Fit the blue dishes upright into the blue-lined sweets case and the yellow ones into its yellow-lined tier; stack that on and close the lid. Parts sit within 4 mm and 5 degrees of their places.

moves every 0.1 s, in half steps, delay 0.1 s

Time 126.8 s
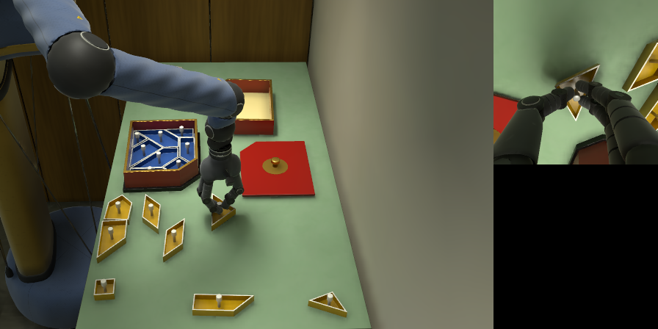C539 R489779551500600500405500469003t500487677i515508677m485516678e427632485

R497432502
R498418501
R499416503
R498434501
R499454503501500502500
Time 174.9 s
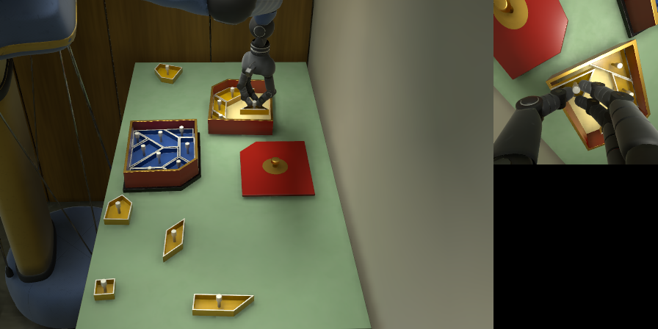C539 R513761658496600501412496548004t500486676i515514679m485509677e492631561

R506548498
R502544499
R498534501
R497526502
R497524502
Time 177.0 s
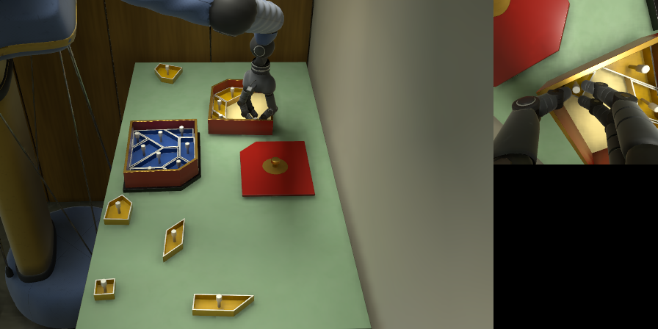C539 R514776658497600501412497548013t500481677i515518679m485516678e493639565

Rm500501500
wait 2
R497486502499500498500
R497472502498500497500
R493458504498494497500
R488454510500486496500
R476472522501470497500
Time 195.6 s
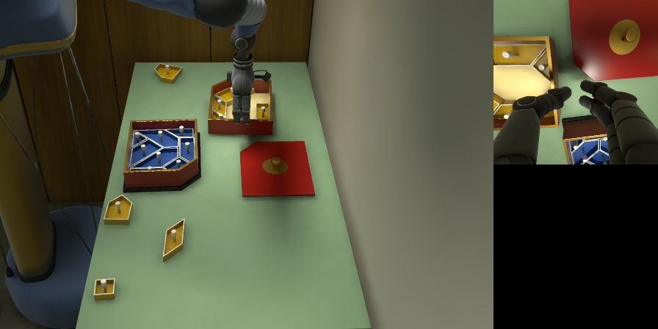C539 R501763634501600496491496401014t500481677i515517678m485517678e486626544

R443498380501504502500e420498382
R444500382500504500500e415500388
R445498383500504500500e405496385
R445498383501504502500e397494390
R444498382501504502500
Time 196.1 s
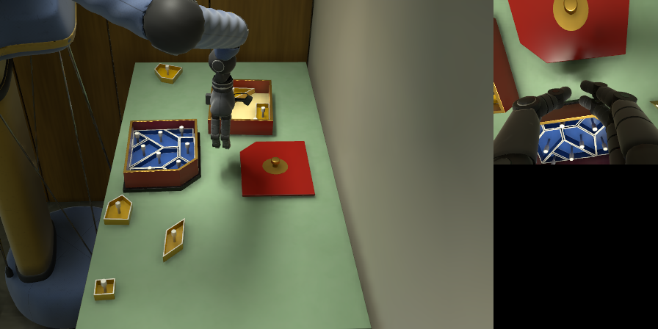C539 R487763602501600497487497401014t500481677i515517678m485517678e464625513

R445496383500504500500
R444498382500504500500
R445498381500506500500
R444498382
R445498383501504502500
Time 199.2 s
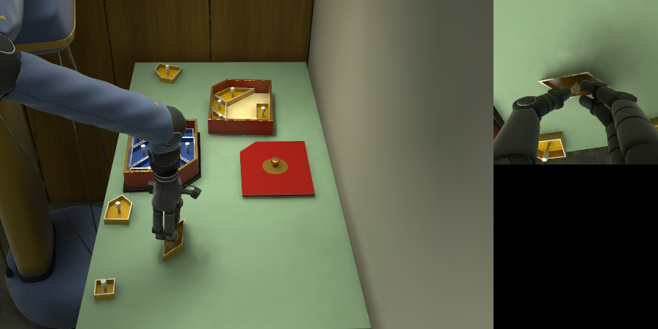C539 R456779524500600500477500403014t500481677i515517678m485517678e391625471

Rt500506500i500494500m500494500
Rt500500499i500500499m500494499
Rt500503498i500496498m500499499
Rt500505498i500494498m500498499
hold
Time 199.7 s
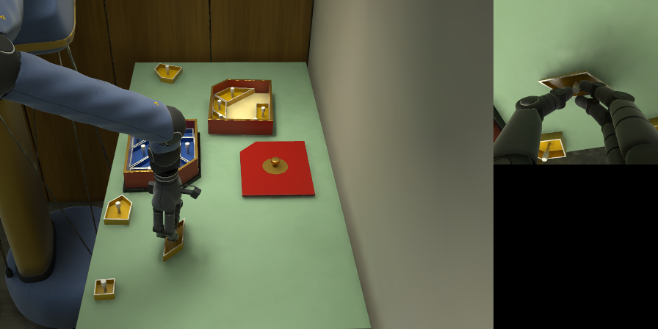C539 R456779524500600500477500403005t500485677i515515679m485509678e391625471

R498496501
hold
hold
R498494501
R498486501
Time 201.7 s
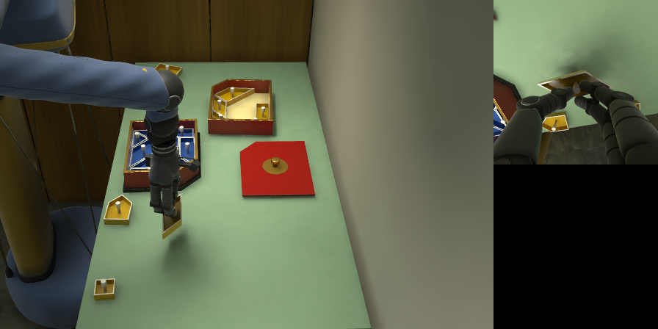C539 R457757526500600500477500403003t500486677i515515679m485509677e379623469

R525496614
R530496625498502501500
R528498629498502501500
R528496629e635510552
R527496625500502500500e630506559
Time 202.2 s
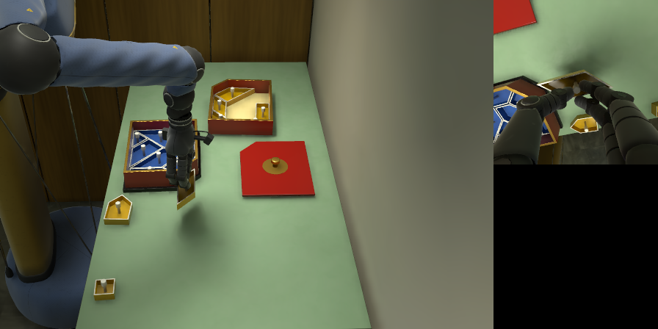C539 R464757556499600499476498403003t500486677i515515679m485509677e410625477

R527494625500504500500e629506569
R526496626e629504579
R527496628500502500500
R527496625499502498500
R526496626499502498500
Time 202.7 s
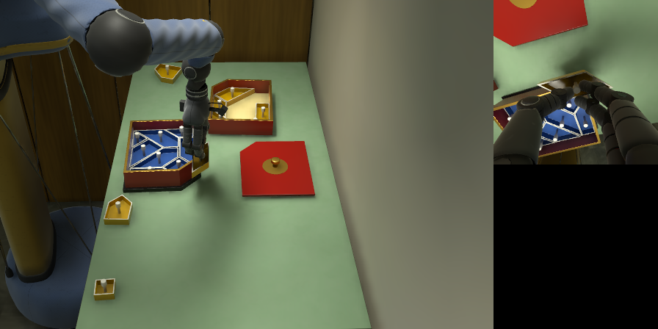C539 R472757589499600498473497404003t500486677i515515679m485509677e447626497

R526498626498502501500e607510609
R528498627e600508616
R530496625500502500500e587506615
R527496625499502498500
R527494628499502498500
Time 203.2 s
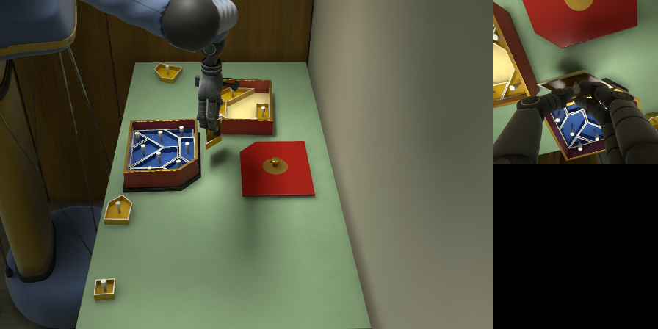C539 R480758623499600496471496404003t500486677i515515679m485509677e476629528

R527498628500502500500
R528496627500502500500e555508619
R527496625499502498500e548506621
R527496625499502498500e541504621
R527498625499504498500
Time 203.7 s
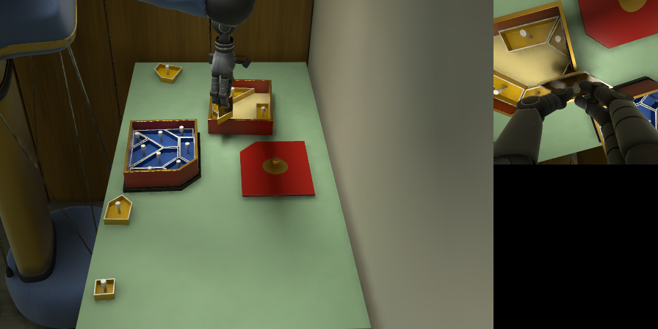C539 R487757657498600495470494405003t500486677i515515679m485509677e493631562

R527498620
R517504591e518494593
R509508556e512478564
R505504523e506480527
hold
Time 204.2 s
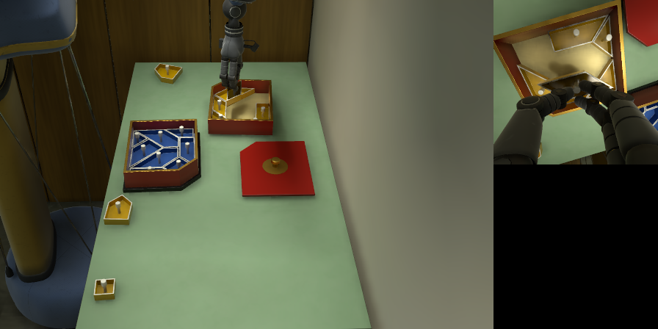C539 R493759683499600493468493406003t500486677i515515679m485508677e499629590

hold
hold
R498508504502502499500
R498522504t500503499i500493497
R497538502502500499500
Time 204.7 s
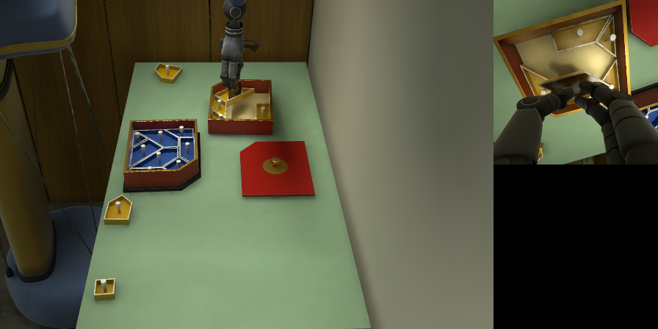C539 R494760684499600495467495406003t500486677i515515679m485508677e500629591

R497546502
R496544500
R497536499
R496530500
R492524503
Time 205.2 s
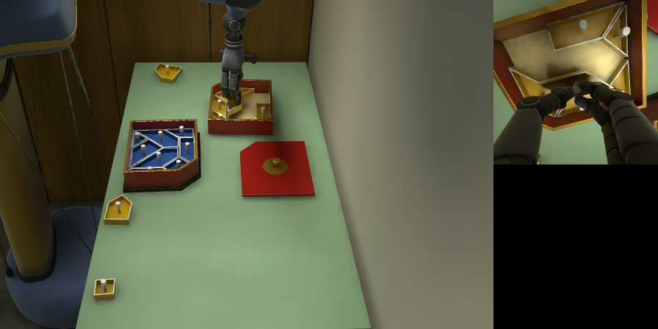C539 R494771684499600495467495406003t500486677i515514679m485508677e499637592

R492514503
R492508503
hold
R498502501
hold
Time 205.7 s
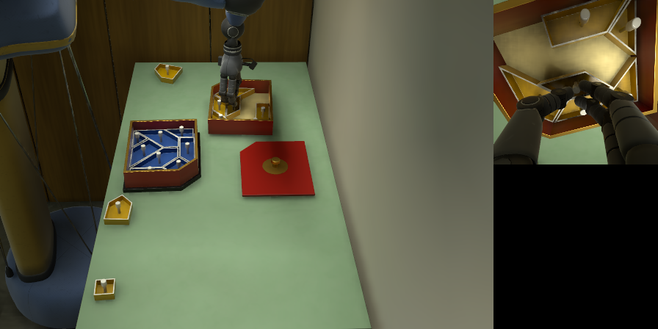C539 R492776684499600495467495406003t500486677i515514679m485508677e498640593

R498498501
hold
hold
R496494500
hold
hold
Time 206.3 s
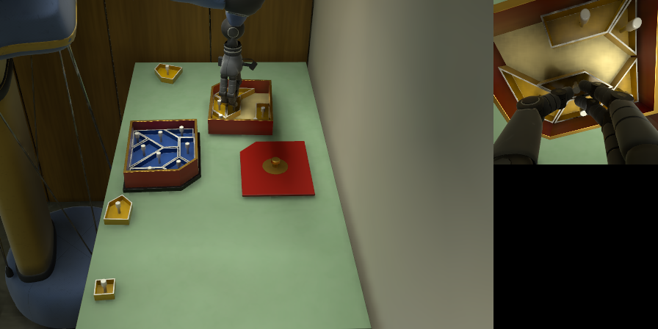C539 R492776684499600496467496406003t500486677i515514679m485508677e498640593

R497500502
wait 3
Rt500502499i500497499
Rt500501500i500499500
Rt500498500i500501500m500502500
Rt500497500i500503500m500503500
Rt500496500i500504500m500505500
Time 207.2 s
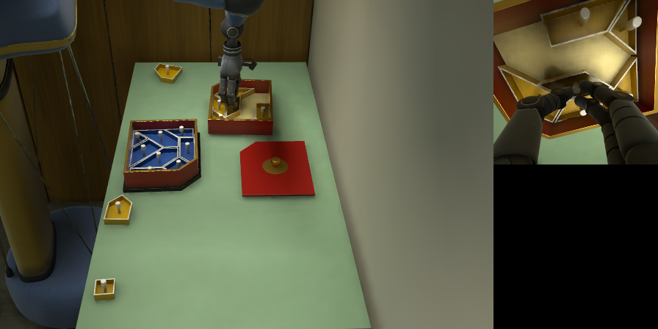C539 R492776684499600496467496406005t500485677i515515679m485509677e498640593

Rt500496500i500504500
Rt500498499i500501499m500505500
Rm500504501
Ri500499499
hold
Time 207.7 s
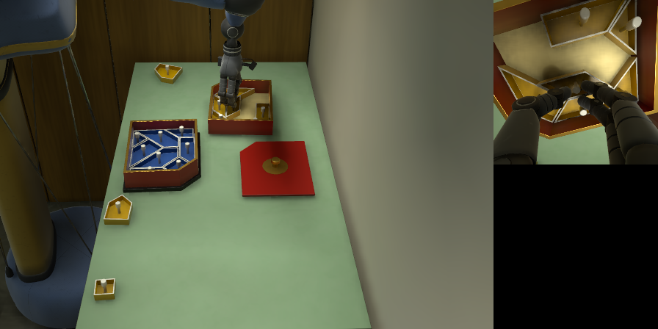C539 R492776684499600496467496406014t500481676i515518678m485515677e498640593

Rm500501500
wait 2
R498484501503500501500
R497472499504502500500
R502460492506512498500
R511458484506526498500e495480456
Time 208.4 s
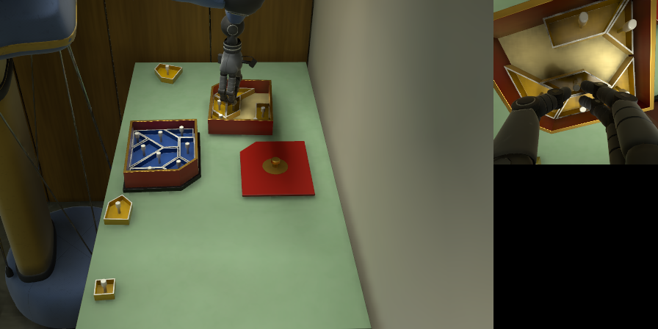C539 R492773684500600498466498406014t500481676i515518678m485517678e498639590

R526470469503550498500e493488448
R536488456500570500500
R541498448498580501500
R543498449500582500500
R540498451500580500500
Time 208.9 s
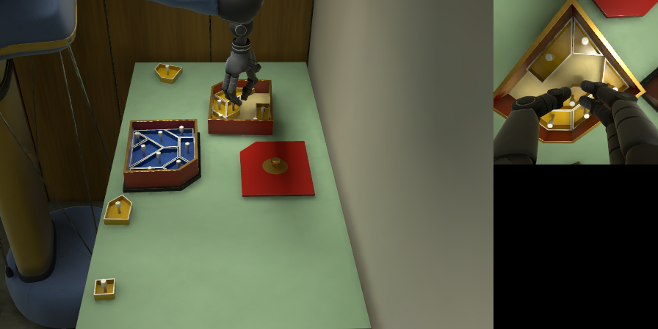C539 R501768673500600500421500439014t500481676i515518678m485517678e496638577

R539498449500580500500e484512453
R540498451499580498500
R536504456499572498500
R522522472500546500500
R505538490500518500500
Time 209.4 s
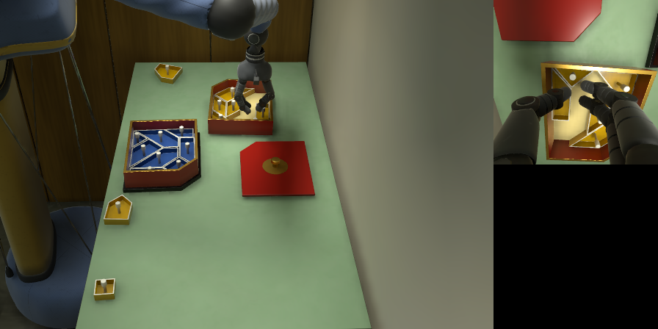C539 R512769660500600500400500504014t500481676i515518678m485517678e492641564

R496536498
R492524498
R492510495
R493502497
hold
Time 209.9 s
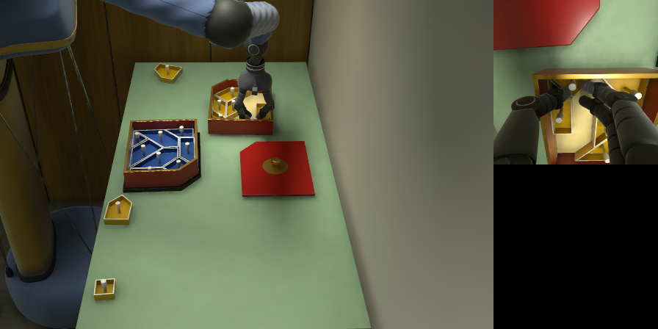C539 R512776659500600500400500508014t500481676i515518678m485517678e491646563

hold
Rt500501500
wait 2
R499494503
R500488504
R500464504
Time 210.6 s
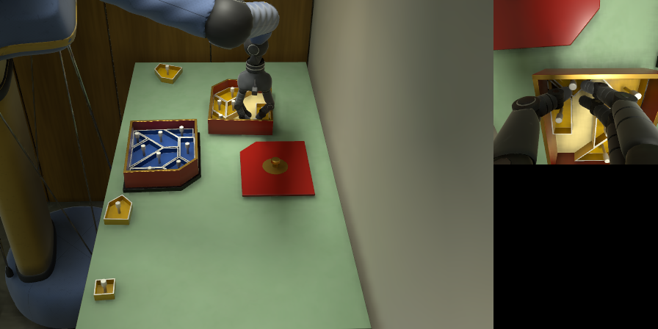C539 R512776659500600500400500507013t500481676i515518678m485517678e491646562

R494442499500498500500e502466489
R472434475500490500500
R445444447498480501500
R425466422498472501500
R412488409500466500500
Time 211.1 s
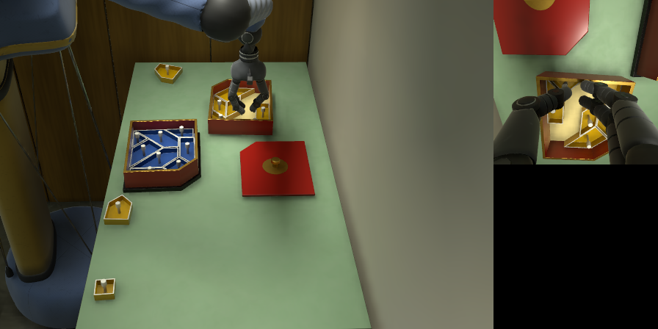C539 R504763652500600500400500497013t500482676i515518678m485517678e489638555

R405498402500464500500e448490400
R406500404498464501500e446490404
R407500405498464501500e440494405
R405500406499464503500e431498402
R403498403499462503500e423494402
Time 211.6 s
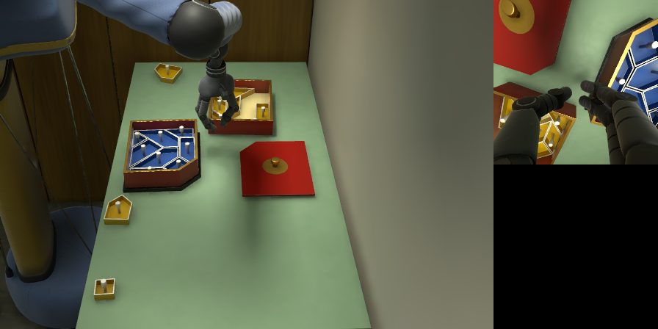C539 R480763625501600500406501465013t500482676i515518678m485517678e476635529

R403498403498462501500e417492399
R404498405500464500500e405494399
R404498405501464502500e392492398
R404500405499464503500e386494402
R407498405498464501500e376492406
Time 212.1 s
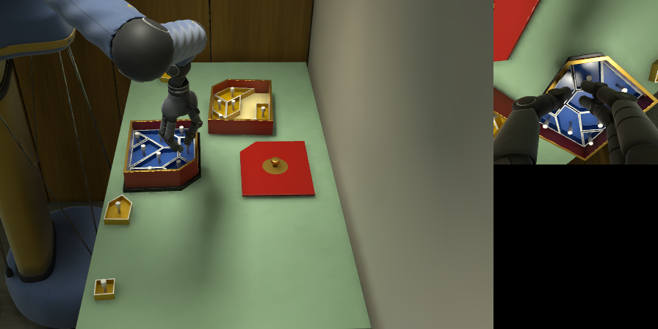C539 R455763599500600501424501435013t500482676i515518678m485517678e453634503

R409498409498466501500e370486412
R412498414500466500500e361480420
R414500417500468500500
R417498418500468500500
R420498418500468500500
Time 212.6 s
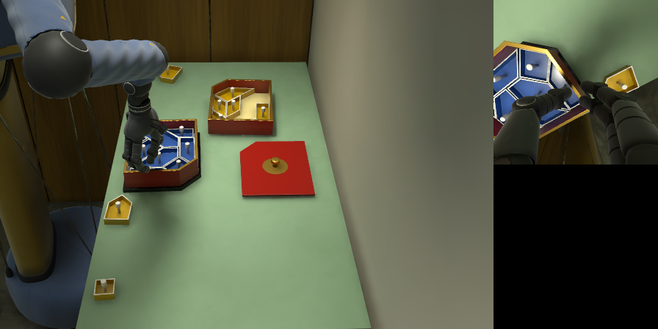C539 R432763574500600500448500415013t500482676i515518678m485517678e419630480

R421498420500470500500
R424498425500472500500
R437498438500476500500e362464476
R452498455500482500500e392474483
R475498476500490500500e435484491
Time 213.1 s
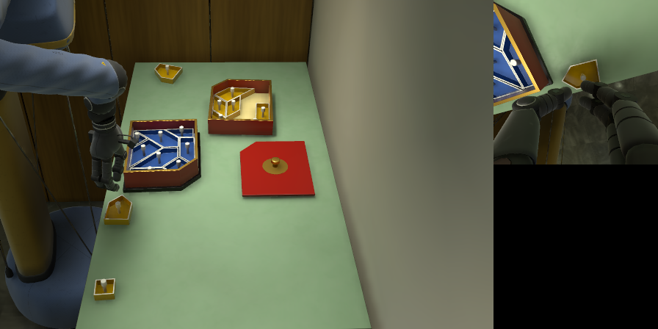C539 R413764554500600500472500404013t500482676i515518678m485517678e380621469

Re473492498
hold
R499498503498500501500
hold
hold
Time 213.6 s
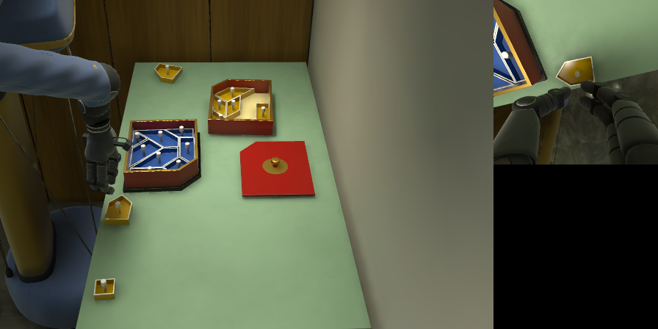C539 R411764552500600500474500403013t500482676i515518678m485517678e373619468

R504508500
R512522497
R515542498
R513554499
R508554497
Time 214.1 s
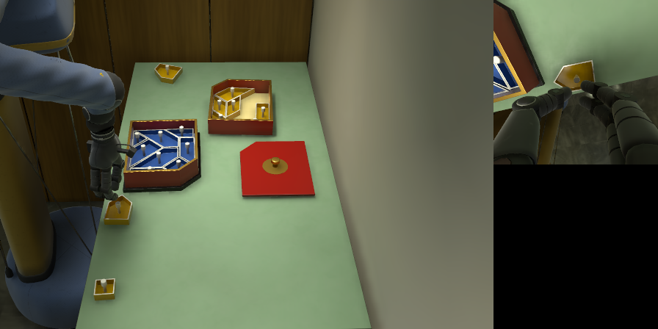C539 R413770551500600500474500403013t500482676i515518678m485517678e378620468

R502542499
R497526502
R497512502
R497504502
R498500504
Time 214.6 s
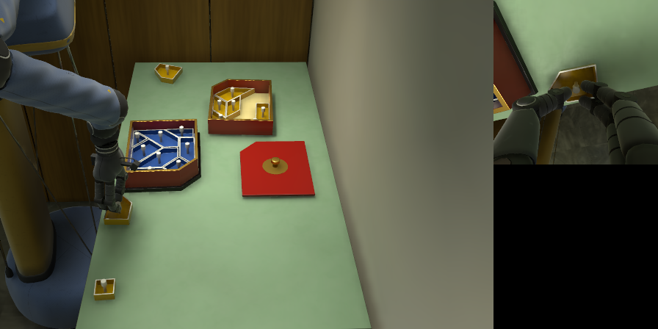C539 R414779551500600500474500403013t500482676i515518678m485517678e387623470

hold
hold
Rt500503500i500496500m500496500
Rt500504500i500495500
Rt500504500i500495500m500495500
Rt500504500i500501500m500495500
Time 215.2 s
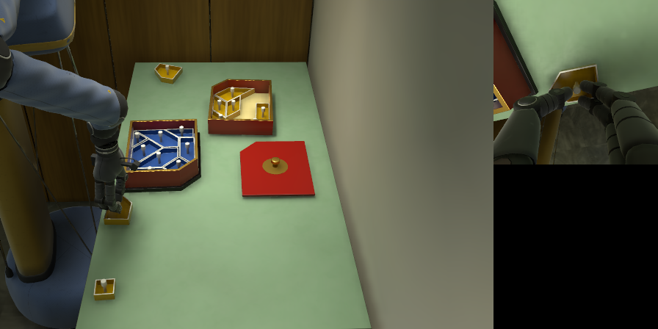C539 R414780551500600500474500403009t500484676i515516678m485514678e387623470

Rt500499500i500501499m500495500
Rm500495500
Rt500502499i500496499m500500499
Rt500505499i500495499m500500499
Rt500504499
hold
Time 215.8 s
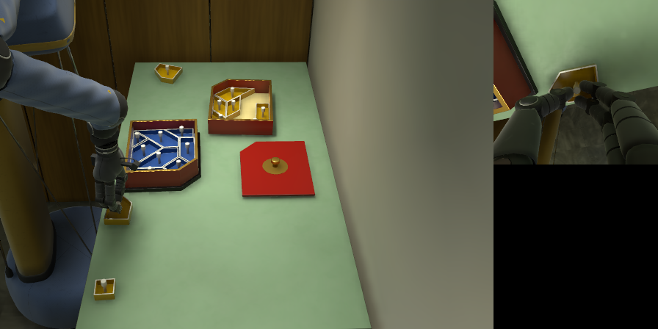C539 R414780551500600500474500403004t500486676i515515678m485509677e387623470

hold
R498494501
R498486501
R498460501
R497434502
R497418502
